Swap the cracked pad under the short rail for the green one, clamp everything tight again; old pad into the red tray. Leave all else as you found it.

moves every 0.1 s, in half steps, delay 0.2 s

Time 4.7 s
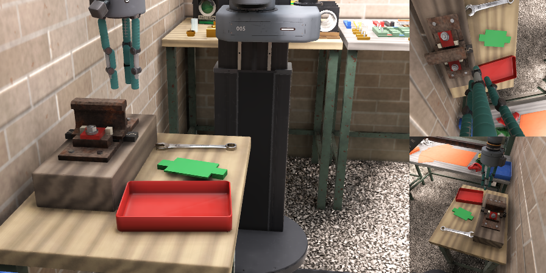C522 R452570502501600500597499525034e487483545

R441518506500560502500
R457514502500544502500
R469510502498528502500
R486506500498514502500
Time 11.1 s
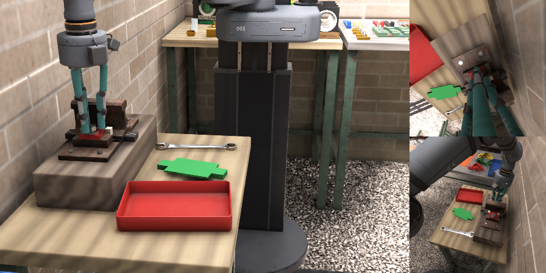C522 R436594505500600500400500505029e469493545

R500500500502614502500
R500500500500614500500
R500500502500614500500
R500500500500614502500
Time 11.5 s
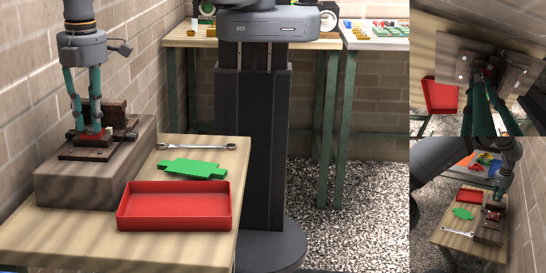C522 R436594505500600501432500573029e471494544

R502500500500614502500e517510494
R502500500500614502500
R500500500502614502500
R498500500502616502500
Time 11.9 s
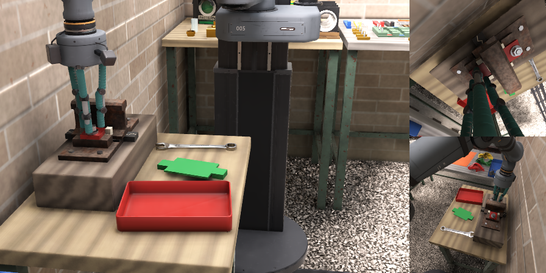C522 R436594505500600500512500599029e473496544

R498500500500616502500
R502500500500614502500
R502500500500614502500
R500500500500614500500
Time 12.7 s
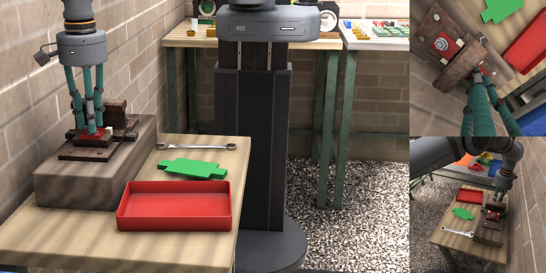C522 R436594505500600500592500461029e477502543

R500500500500524500500
hold
R500500500
hold
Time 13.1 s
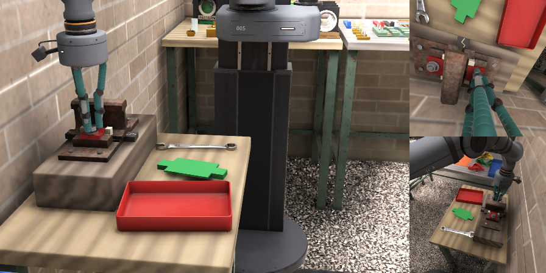C522 R436594505500600500576500435018e477503543

R500500500500492500493
R500500500500452500504
R500500500500408500500
R500500500500388498500
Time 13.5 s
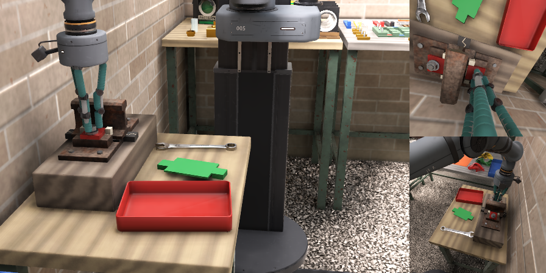C522 R436594505500600500581500441018e477503543

R500500500500386498500
R500500500500386498500
R500500500500386498500
R500500500500386498500
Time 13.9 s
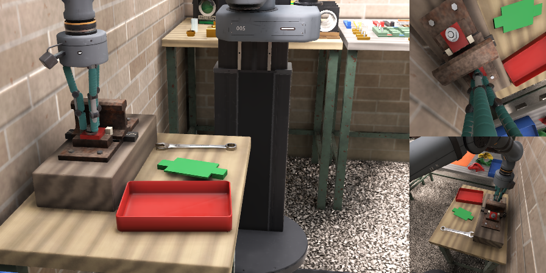C522 R436594505500600501598500521018e476500543

R500500500500384498500
R500500500498386498500
R500500500498386498500
R500500500500386498500
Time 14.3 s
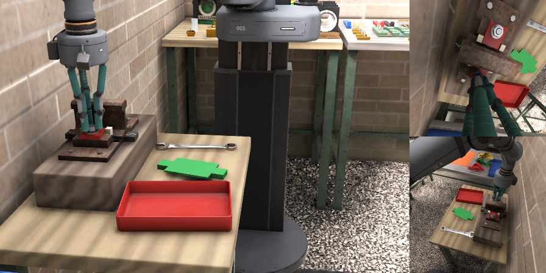C522 R436594505500600501547500588018e474497543

R500500500500386498500
R500500500500386498500
R500500500500386498500
R500500500500384498500
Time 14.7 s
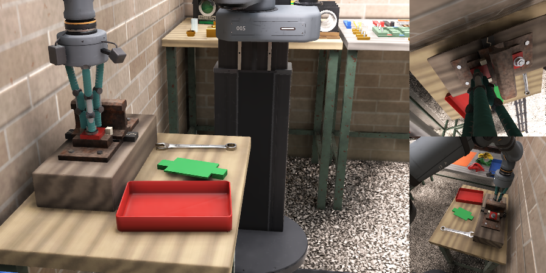C522 R436594505500600500453500588018e472494544

R500500500500386498500
R500500500500386498500
R500500500500386498500
R500500500500384500500
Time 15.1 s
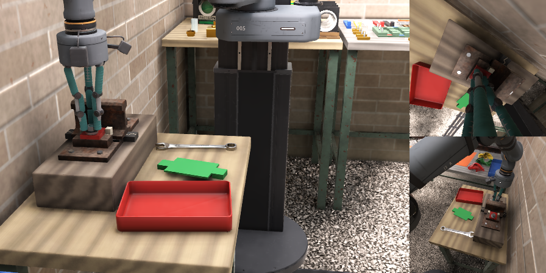C522 R436594505500600500405500532018e470494544

R500500500500386500500
R498500500500384498500
R498500500500386498500
R498500500500384498500
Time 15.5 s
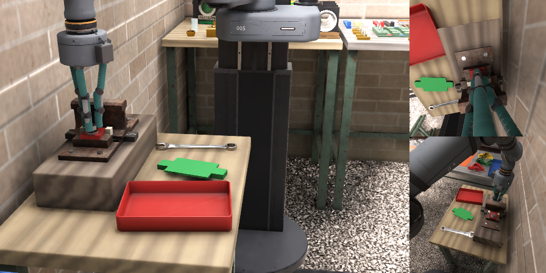C522 R436594505500600500421500439018e468493546

R498500500500394500500
R498500500500434500500
R498500500500476500500
hold
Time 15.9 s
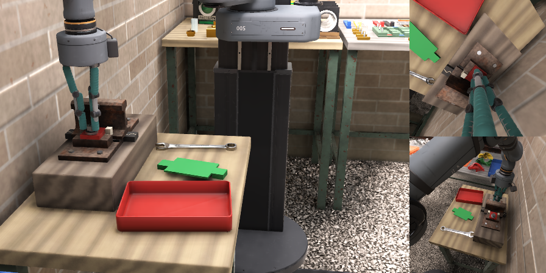C522 R436594505500600501478501402018e467493547

hold
R500500500500550500511
R500500500500598502500
R500500500500614502500
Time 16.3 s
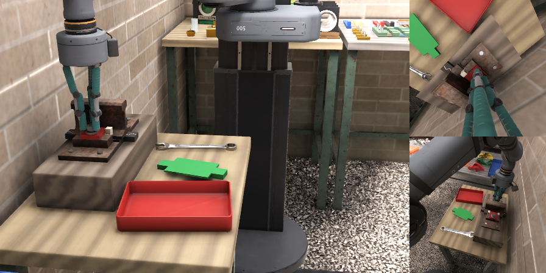C522 R436594505500600500469501405018e467493547

R500500500500616500500
R500500500500614500500
R500500500500614502500
R502500500500614502500
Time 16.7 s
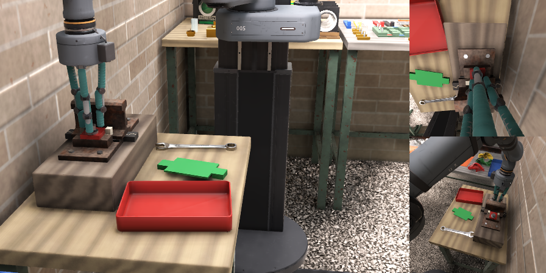C522 R436594505500600500412500453029e468493546

R502500500500616502500
R500500500500614500500
R498500500500614500500
R498500500502614500500
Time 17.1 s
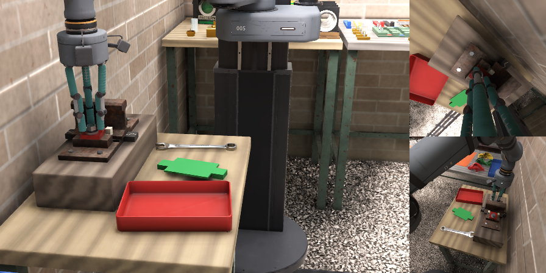C522 R436594505500600500407500537029e470493545

R502500500502614502500
R502502500500614502500
R502500500500614502500
R498500500500614502500
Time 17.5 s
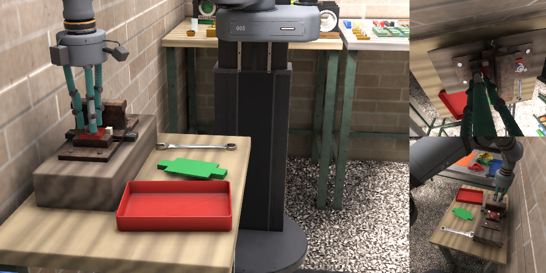C522 R436594505500600500479500598029e472495544

R498500500500614502500e513516496
R500500500500616502500
R502500498500614500500
R500500500500614500500
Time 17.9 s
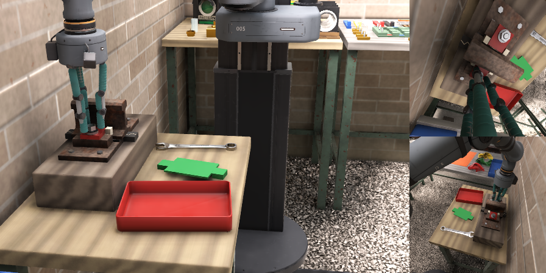C522 R436594505500600500562500579029e475497543

R498500502502614502500
R500500500502614502500
R502500498500614502500
R500500500500614502500
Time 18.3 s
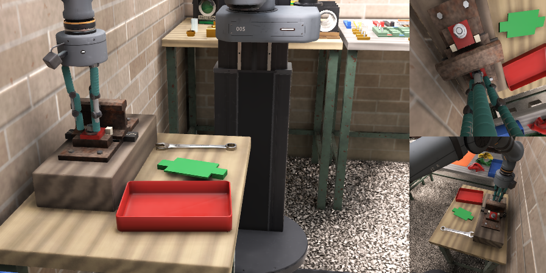C522 R436594505500600500599500514029e476499543

R500500500500606500483
R500500500500566500500
R500500500502524500500
hold
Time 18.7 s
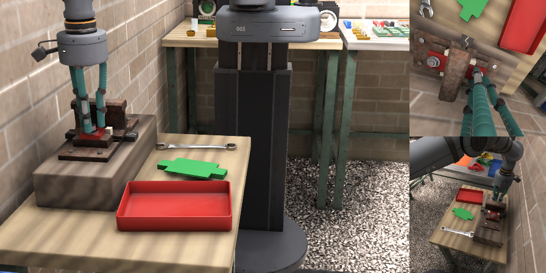C522 R436594505500600500577500437025e477502543

hold
hold
R500502500500492500492
R500500500500452500500
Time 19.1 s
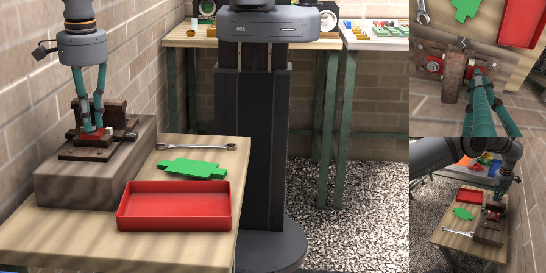C522 R436594505500600501576500436018e477503543

R500500500498408498500
R500500500498388498500
R500500500500386500500
R500500500500386500500
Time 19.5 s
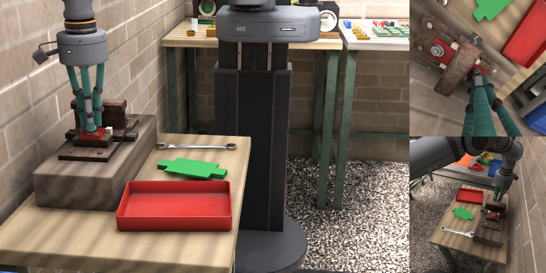C522 R436594505500600500599500488018e476500543

R500500500500386498500
R500500500500386498500
R500500500500386498500
R500500500500386498500
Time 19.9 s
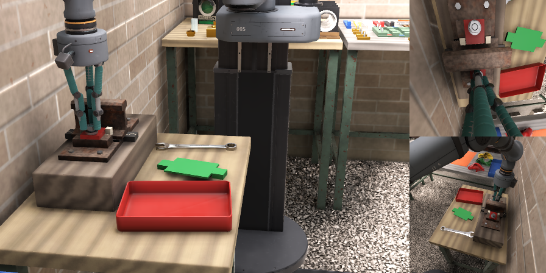C522 R436593505500600500580500560018e475498543

R500500500500386498500
R500500500500386498500
R500500500500384498500
R500500500500386498500
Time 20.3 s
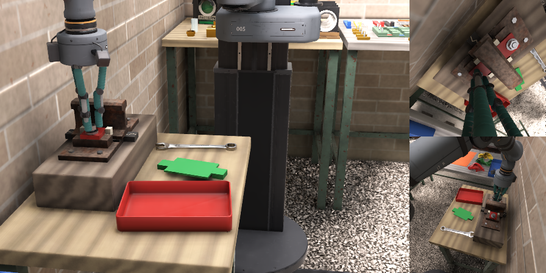C522 R436593505500600500495499600018e473495544

R500500500500384498500
R500500500500384498500
R500500500500386498500
R500500500500386498500
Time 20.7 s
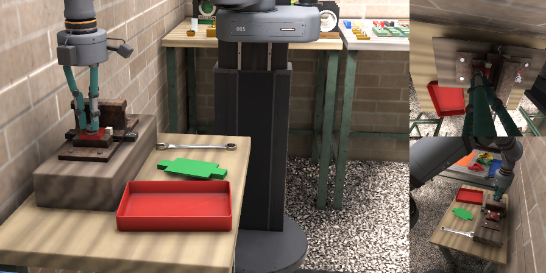C522 R436593505500600500427499568018e471494544

R500500500500386498500
R500500500500386498500
R500500500500386498500
R498500500500386498500
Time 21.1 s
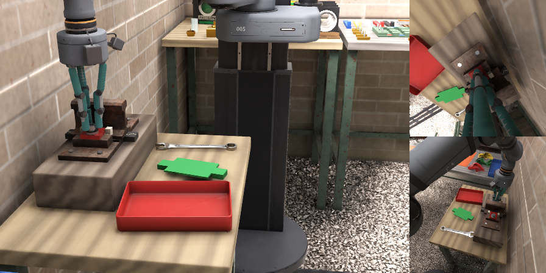C522 R436593505500600500403500477018e469493546

R498500500500386500504
R498500500500386500500
R498500500500394500500
R498500500500432500500
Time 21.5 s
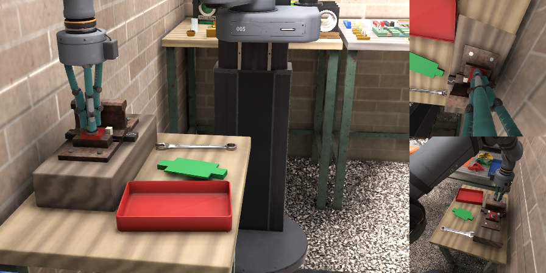C522 R436593505500600500445500416018e468493546

hold
hold
R498502500500500500500
hold
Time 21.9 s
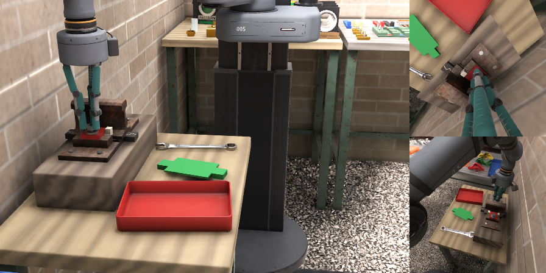C522 R436593505500600500483500402018e467493547

hold
R498502500500548500511
R498502500500598500500
R500500500500616502500
R502500500500614502500
R502500500500614500500
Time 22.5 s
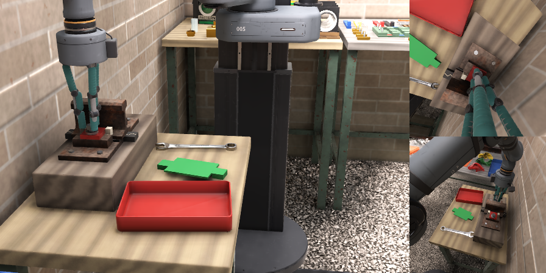C522 R436593505500600500449500414023e467493547

R500500500500614500500
R500500500500616500500
R502500500502614502500
R502500500502614502500
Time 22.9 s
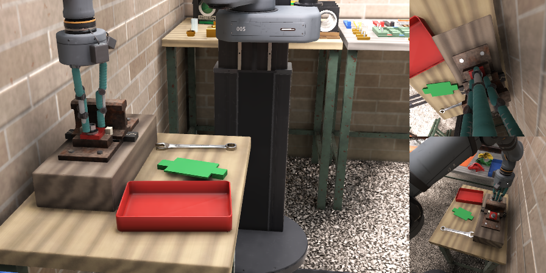C522 R436593505500600500400500494029e469493545

R500500498500614502500
R498500500500614502500
R500500500500614500500
R500500500500614502500
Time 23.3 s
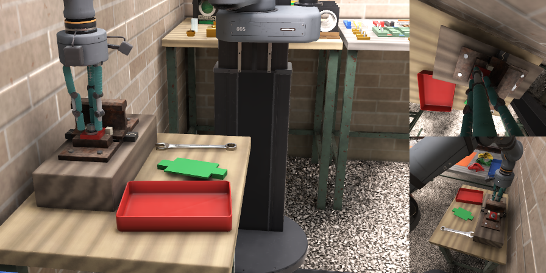C522 R436593505500600500424500565029e471494544

R500500500500614502500
R500500500500616502500
R500500500500614502500
R500500500500614502500
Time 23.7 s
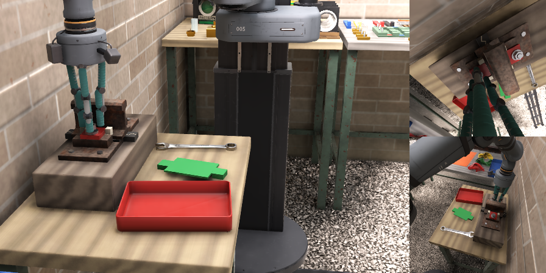C522 R436593505500600500501500600029e472495544

R500500500500616500500e514518498
R500500500502614500500
R500502500502614502500
R500502500500614502500
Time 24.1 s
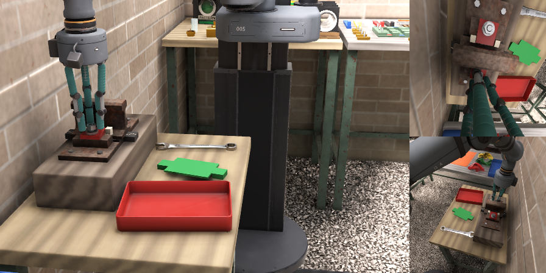C522 R436593505500600500577500563029e475498543

R500500500500614502500
R500500500502616502500
R500500500502606500483
R500500500500566500500
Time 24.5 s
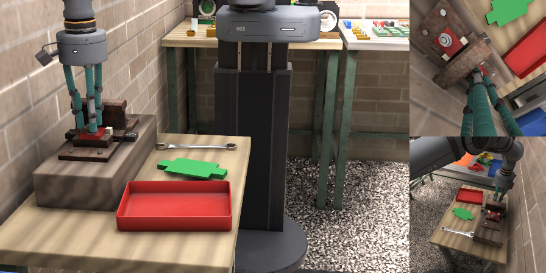C522 R436593505500600500598500482029e477501543

R500500502500522500500
hold
R500500498500500500500
hold
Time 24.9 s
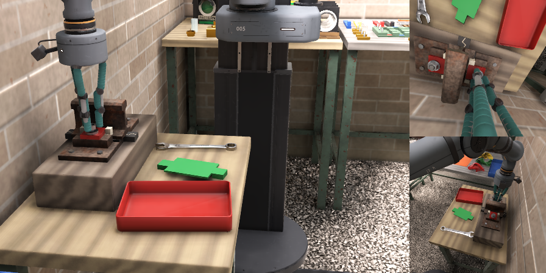C522 R436593505500600500577500436020e477503543

R500500500500492500500
R500498500500450500500
R500498500500408500493
R500498500500388500500
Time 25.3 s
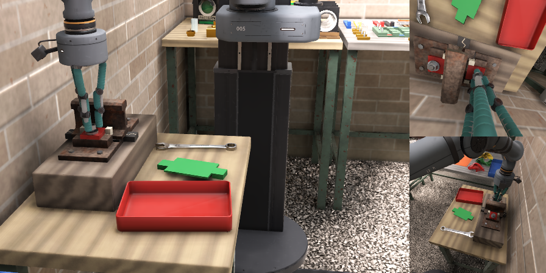C522 R436593505500600500581500441018e477502543

R500498500500386498500
R500498500500386498500
R500498500498386498500
R500498500498384498500
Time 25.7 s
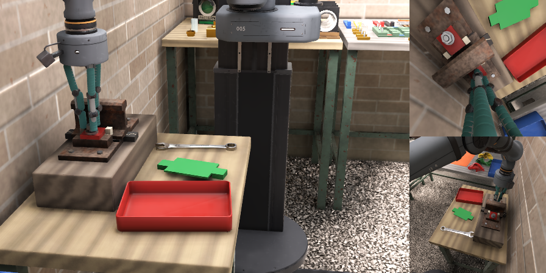C522 R436593505500600501598500520018e476499543

R500498500500384498504
R500498500500386498500
R500498500500386498500
R500498500500386498500
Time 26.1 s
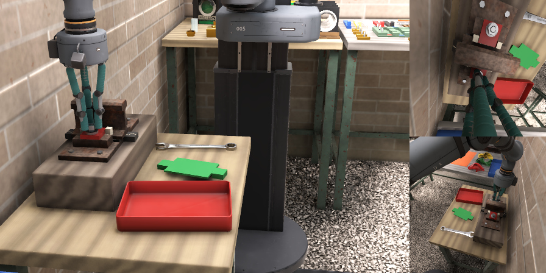C522 R436593505500600501547500588018e474496543

R500500500498386498500
R500500500498386498500
R500500500500386498500
R500500500500388498500
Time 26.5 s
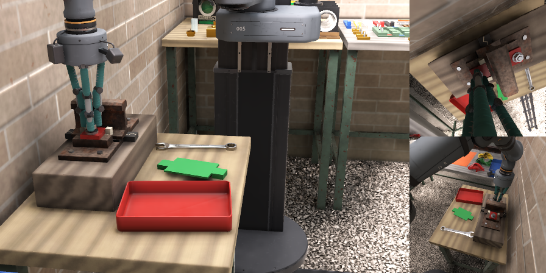C522 R436593505500600500473500596018e472495544

R500500500500388498500
R500500500500386500500
R500500500500386500500
R500500500500386498500
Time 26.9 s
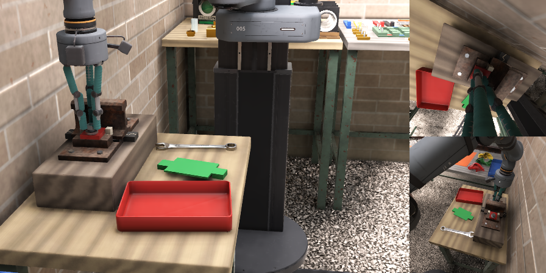C522 R436593505500600500405500532018e470493545

R498500500500386498500
R498500500500384498500
R498500500500384500500
R498500500500384500500
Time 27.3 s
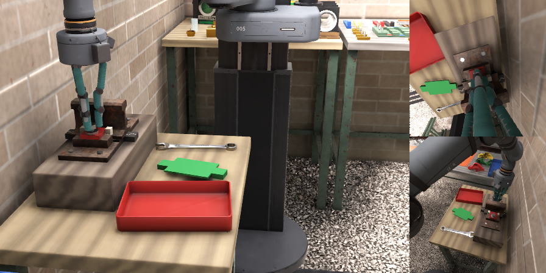C522 R436593505500600500415500448018e468493546

R498500500500394500500
R498500500500434500500
R498500500500478500500
hold
